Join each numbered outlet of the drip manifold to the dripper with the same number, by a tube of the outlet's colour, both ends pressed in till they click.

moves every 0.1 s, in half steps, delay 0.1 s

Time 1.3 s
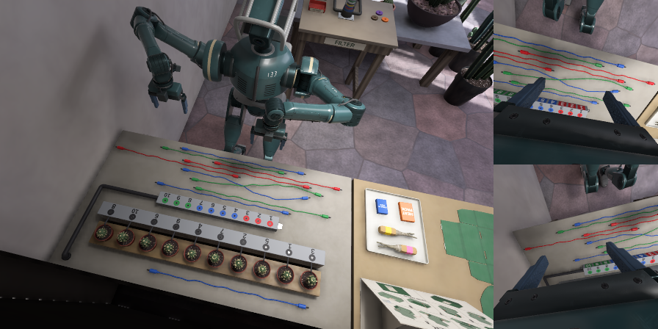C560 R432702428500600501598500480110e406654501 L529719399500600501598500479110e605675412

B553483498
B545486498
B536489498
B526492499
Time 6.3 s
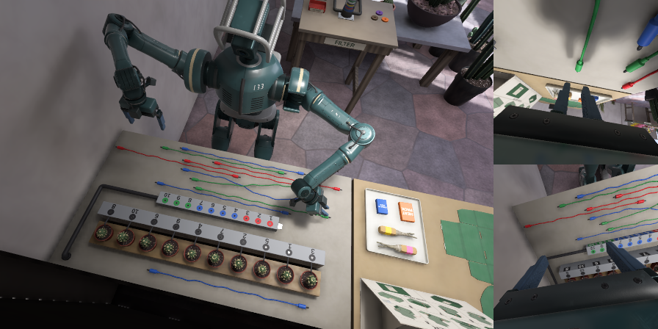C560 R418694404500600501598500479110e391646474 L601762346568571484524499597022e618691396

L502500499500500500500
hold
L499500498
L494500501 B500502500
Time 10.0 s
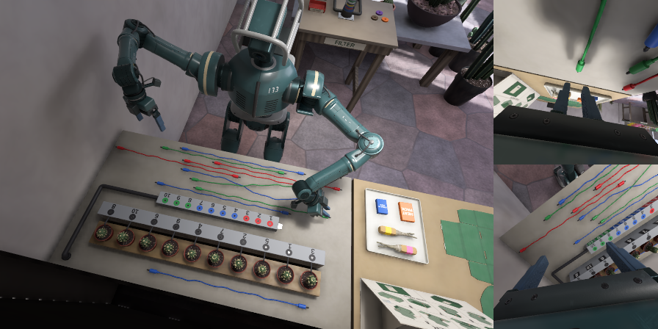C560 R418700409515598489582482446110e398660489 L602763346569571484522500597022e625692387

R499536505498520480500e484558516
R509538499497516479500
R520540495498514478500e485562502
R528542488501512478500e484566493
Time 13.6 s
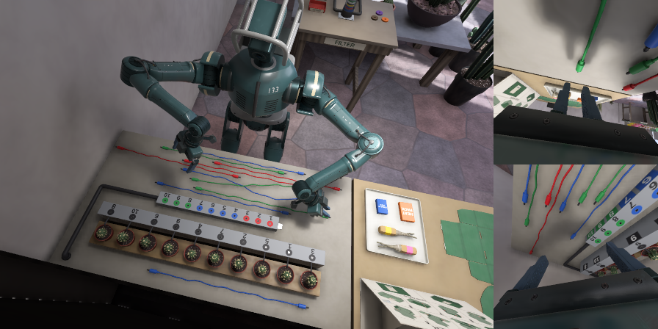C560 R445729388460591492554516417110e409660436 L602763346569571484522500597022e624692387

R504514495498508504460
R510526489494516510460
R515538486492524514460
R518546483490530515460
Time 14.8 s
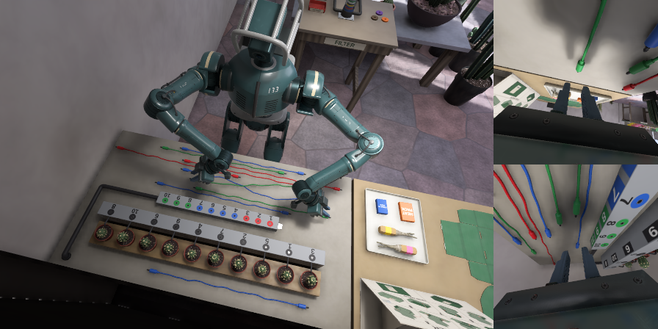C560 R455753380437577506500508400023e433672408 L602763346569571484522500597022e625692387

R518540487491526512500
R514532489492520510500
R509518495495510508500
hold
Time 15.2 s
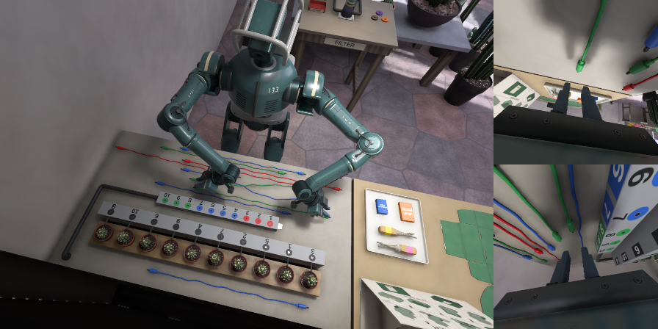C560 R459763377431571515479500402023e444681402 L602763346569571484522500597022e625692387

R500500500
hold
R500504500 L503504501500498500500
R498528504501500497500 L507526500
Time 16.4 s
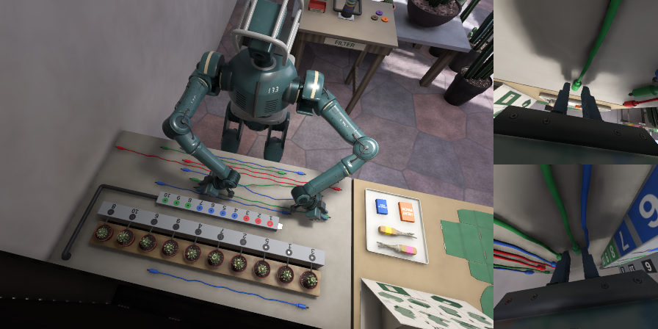C560 R459775379431571514480500402023e445689401 L604774346569571485521500598022e623698386

R500510500 L500510500
L500506500
hold
hold
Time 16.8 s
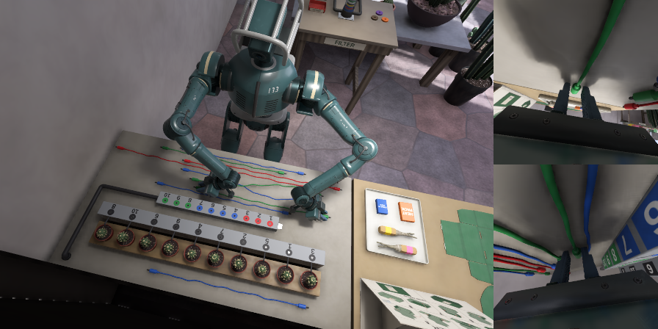C560 R459776379431571515480500402023e445690400 L604776346569571485521500598022e622698386

R500502500500500500478 L498502501500500500478
hold
L499502498
hold
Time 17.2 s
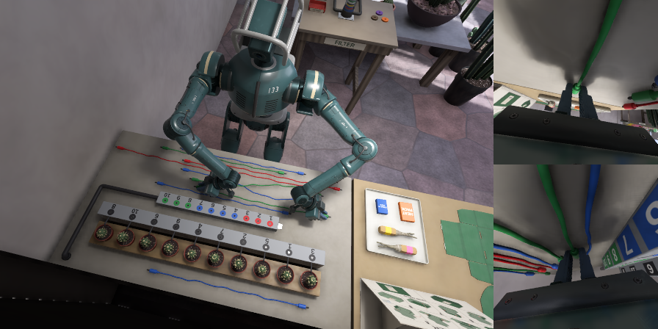C560 R459776380431571515480501402014e445690400 L604776347569570485521500598013e622698386

R499488498498502497500e495480503 L496486498500498504500
R496460498494504490500e474460511 L492460498500498512500
R484440496489506481500e444442526 L471440498501496521500
R461438493485508474500e417440544 L443436499501494530500
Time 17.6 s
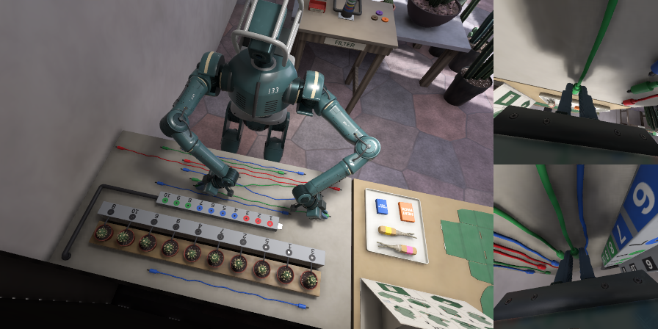C560 R458771379435575514478499402014e443686401 L602771346565574486520501598013e624696387

R443448490484510470500 L421446496503494536500
R435452488482510466500 L413452494502494538500
R435454488482512466500 L410454493501492537500
R434454486481512467500 L410454493501492537500
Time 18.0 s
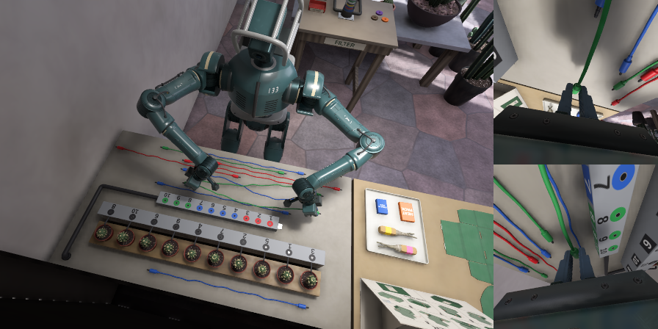C560 R444758376458591507468492405014e418674418 L583758345542590490513505599013e624691386

R434456486482510469500 L408456494502494538500
R436458487482510469500 L408458494502494538500
R437458484482510466500 L406460495502492538500e482488490
R436462482482510466500 L405462496502492538500
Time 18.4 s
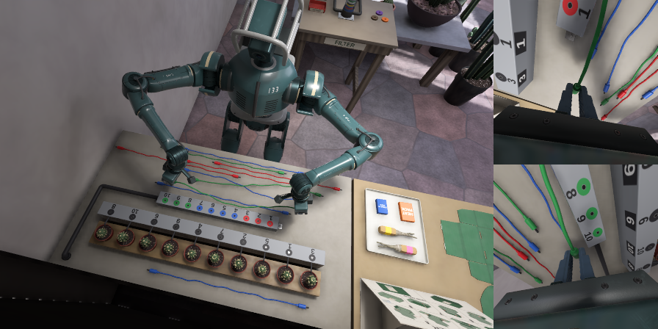C560 R431749373482598496459489410014e403674436 L563749343515599492506507600013e620689384

R438466481481510467500 L403464497499494538500
R439470480481512467500 L401470498499494538500
R441474479483512468500 L401474498502492538500
R443476478483510468500 L400476499502492538500
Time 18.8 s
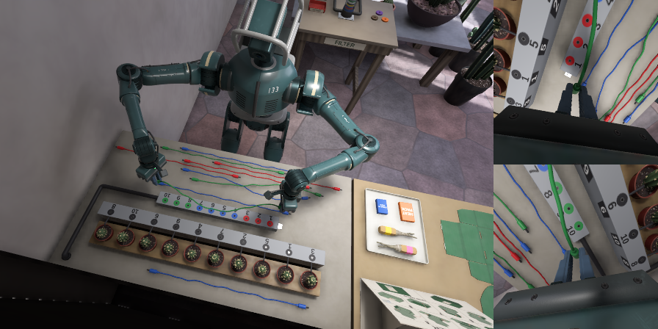C560 R417742368505599484448489415014e396678449 L542742342488599492498508600013e615689381

R442478476481510467500 L398478500502494538500
R442476476481510467500 L398476500502494538500
R442476476481510467500 L398478500502494538500
R442476476481510467500 L398476497499492538500e473512490
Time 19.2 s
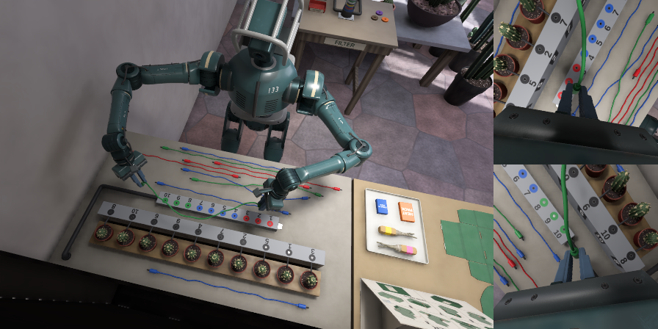C560 R405737363527591470439492421014e393682454 L519737342461592492491505599013e609693378

R441478475482512469500 L398478500499490538500
R440482473482516469500 L393484503500490535500
R442492469482522473500 L390498507500486532500
R445502465486528480500 L389512510499480526500
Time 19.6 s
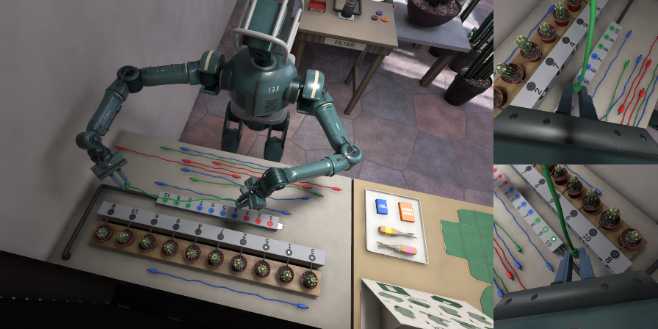C560 R392733357542578454429497430014e393686453 L496734342440579488482502598013e600697376

R450512467490532487500 L394528514499476517500
R455522466493536492500 L399540518497474511500
R458530469495540496500 L406548521498474508500
R460532468496540498500 L407552523499474505500
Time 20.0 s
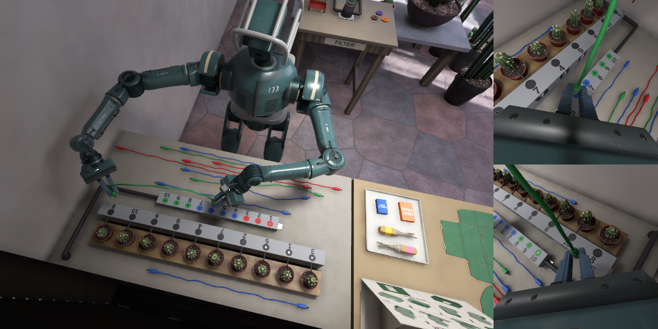C560 R383737350535573441415499448014e394688451 L477740345436573477467500594013e588700374

R458530469496536498500 L407554523499474503500
R459532471496532498500 L406554521499476503500e400528515
R463530473497528499500 L414552520499480503500
R470526476499520498500e510506473 L427542518498486501500
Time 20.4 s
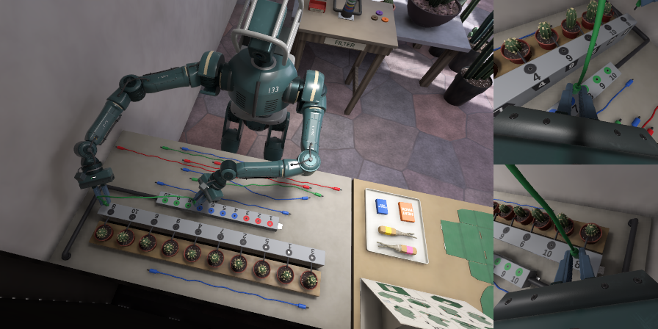C560 R373745343519571432404500473014e395692447 L454753350439571465450499586013e563708376

R481516483499512498500 L452528512498490501500
R491506493 L480514505
hold
hold
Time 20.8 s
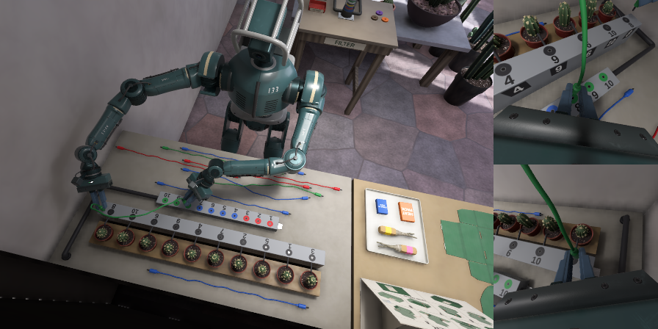C560 R371747341516570431402500479014e396693444 L448756352440570462446500584013e556711379

R500500500
hold
hold
hold
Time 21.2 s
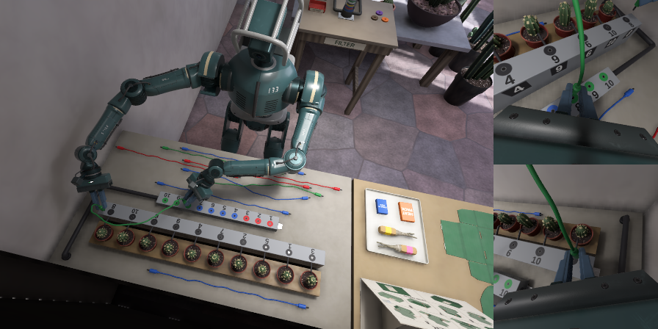C560 R371747341516570431402500479014e396693444 L448756352440571462446500584013e556711379

hold
hold
hold
hold
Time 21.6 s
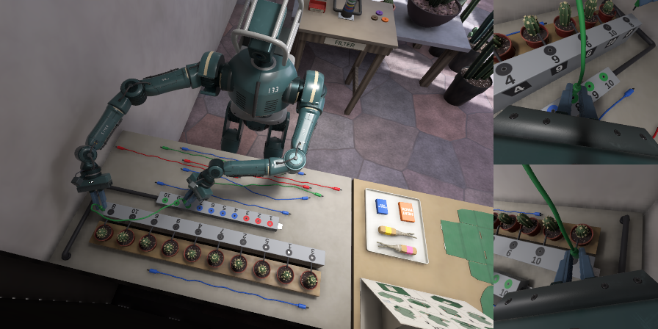C560 R371747341516570431402500479014e396693444 L448756352440571462446500584013e556711379

hold
hold
hold
hold
R513504502 L504508507
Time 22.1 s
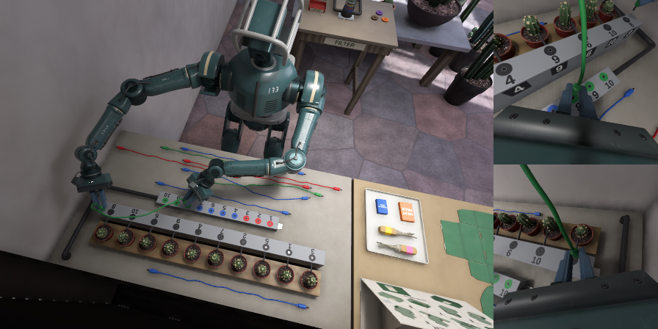C560 R371747341516571431402500478014e396693444 L448756352440571462446500584013e556711379

R525510504498498501500 L509516511498502501500
R519514505 L508520509
R507516500 L502518503
R500520500 L500518500
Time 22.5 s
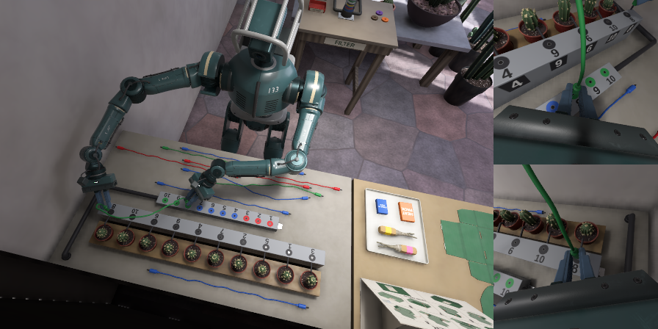C560 R374749342516570430403500478014e395693447 L449759354440570462447500585013e557713379

R500522500 L500520500
R500528500503500501500 L500528500501500497500
R500538500505500501500 L501536502502500496500
R498548504511500503500 L503546501505500492500
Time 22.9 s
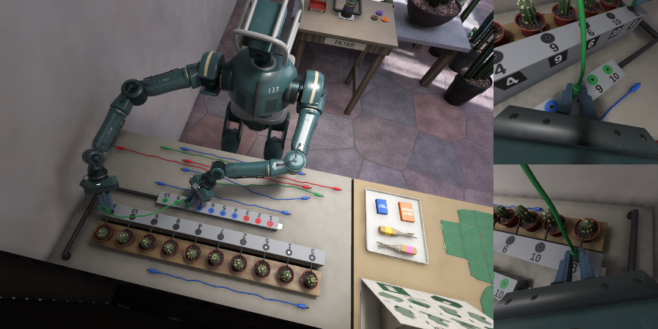C560 R375754341515571431402500478014e396695445 L449764354440570462447500585013e557715380

R496556505513500502500 L504554502507500489500
R496556505513500502500 L504556502509498488500
R497548506
hold
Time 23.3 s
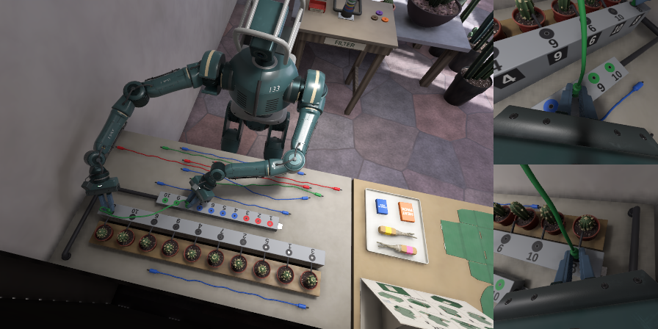C560 R375755341515571431402499478014e397696443 L449765354440570462447500585013e556716381

hold
hold
hold
L505546501507500489500
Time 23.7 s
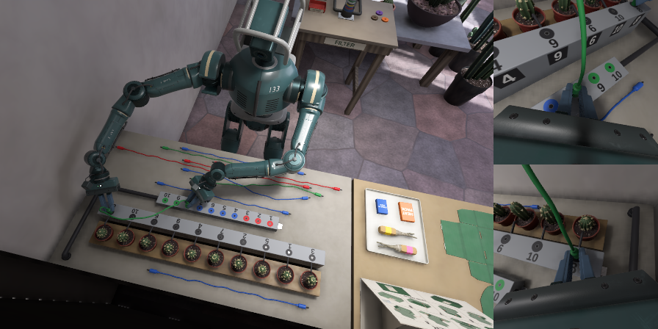C560 R375755341515571431402499479014e397696443 L449765354440570462447500585013e556716381

hold
hold
hold
hold
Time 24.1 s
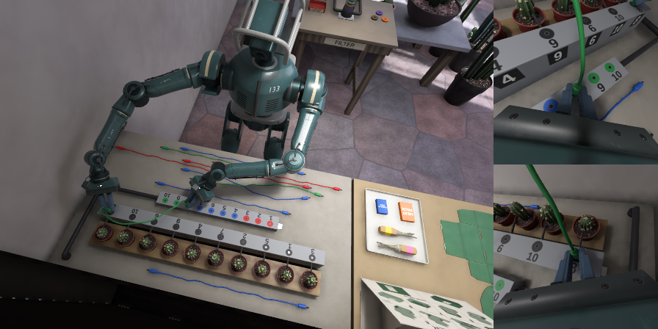C560 R375755341515571431402499479014e397696444 L449765354440570462447500585013e556716381

hold
hold
R498530504507498500500 L503530501505500492500
R498514504502498499500 L502514499501500497500
R497506502502498499500 L502504499500500500500
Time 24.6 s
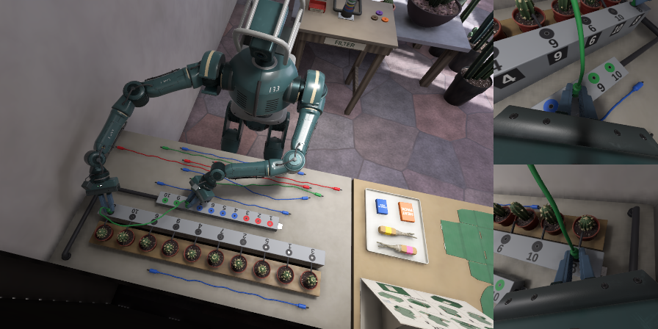C560 R375755341515570431402500478014e396696445 L449765354440570462447500585013e556716380

R498498501500498500500 L502498499
L500496500
hold
hold
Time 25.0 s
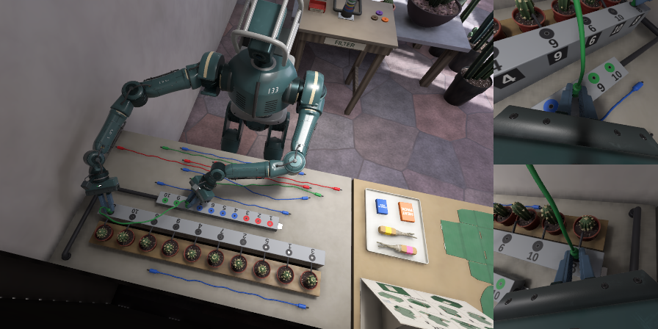C560 R375755341516570431403500477014e396696445 L449765354440570462447500585013e557716380

hold
hold
L500498500500500500500
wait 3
R498498501500502500510 L500500500500500500510
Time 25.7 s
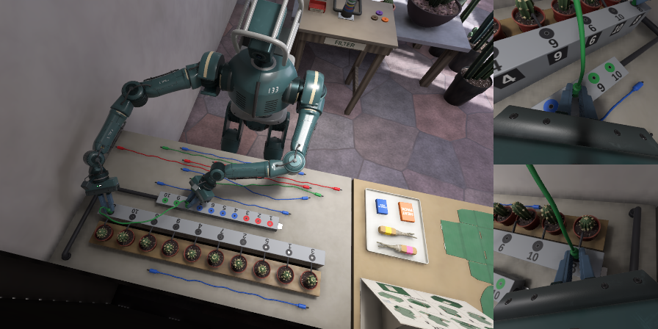C560 R375755341516570431403500477014e396696445 L449765354440571463447500585013e557716380

R498498501500502500509 L500500500500500500509
hold
L501504502
R501502502 L503502501
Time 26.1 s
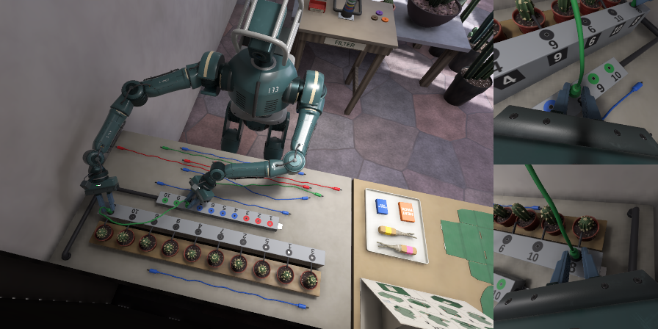C560 R374755341516570431402500478023e396696445 L449765354440571462447500585022e556716380

R498486513501498502500 L513486506498500501500
R497466527502498503500 L526468513
R508452533510494508500 L546464510501504490500
R517448529516488516500 L563474504505508476500
